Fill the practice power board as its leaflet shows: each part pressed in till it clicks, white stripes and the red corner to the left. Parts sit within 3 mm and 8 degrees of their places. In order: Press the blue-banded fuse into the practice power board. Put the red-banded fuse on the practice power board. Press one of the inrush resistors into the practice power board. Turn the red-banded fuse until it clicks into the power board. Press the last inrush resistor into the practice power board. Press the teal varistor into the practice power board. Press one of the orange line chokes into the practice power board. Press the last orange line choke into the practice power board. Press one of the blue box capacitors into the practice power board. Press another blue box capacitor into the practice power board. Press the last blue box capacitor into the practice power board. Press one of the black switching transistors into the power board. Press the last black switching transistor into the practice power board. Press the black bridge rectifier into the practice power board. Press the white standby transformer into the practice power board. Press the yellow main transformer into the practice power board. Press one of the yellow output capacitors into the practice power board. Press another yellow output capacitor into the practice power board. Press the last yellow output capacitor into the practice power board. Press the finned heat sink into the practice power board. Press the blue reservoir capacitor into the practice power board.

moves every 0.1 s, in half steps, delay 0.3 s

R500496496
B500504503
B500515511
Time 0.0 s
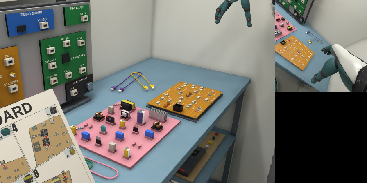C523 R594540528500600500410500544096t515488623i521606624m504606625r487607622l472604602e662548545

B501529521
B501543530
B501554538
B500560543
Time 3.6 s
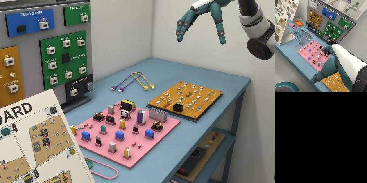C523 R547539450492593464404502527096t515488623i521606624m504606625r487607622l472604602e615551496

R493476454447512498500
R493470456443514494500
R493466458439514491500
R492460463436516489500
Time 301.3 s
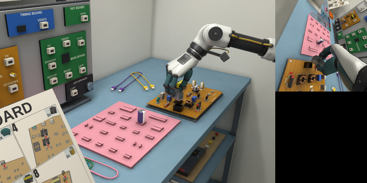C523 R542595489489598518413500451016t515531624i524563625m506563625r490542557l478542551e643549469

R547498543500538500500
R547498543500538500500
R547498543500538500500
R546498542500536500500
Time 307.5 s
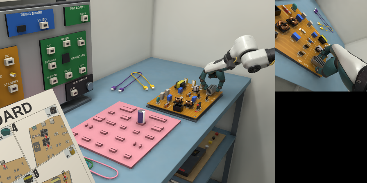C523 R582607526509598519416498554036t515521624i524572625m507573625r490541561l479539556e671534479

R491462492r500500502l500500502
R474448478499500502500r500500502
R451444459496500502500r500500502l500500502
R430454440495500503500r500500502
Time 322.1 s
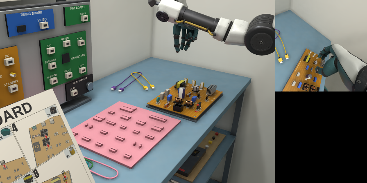C523 R547566526500600499561501579033t515523624i524571625m506571625r490540566l479540559e596538463

hold
hold
hold
hold
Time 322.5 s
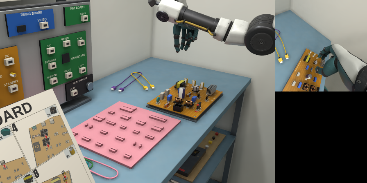C523 R547566526500600499561501579033t515523624i524571625m506571625r490540566l479540559e597538463

hold
hold
hold
hold
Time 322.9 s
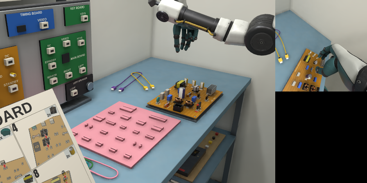C523 R547566526500600499561501579033t515523624i524571625m506571625r490540566l479540559e596538463

done
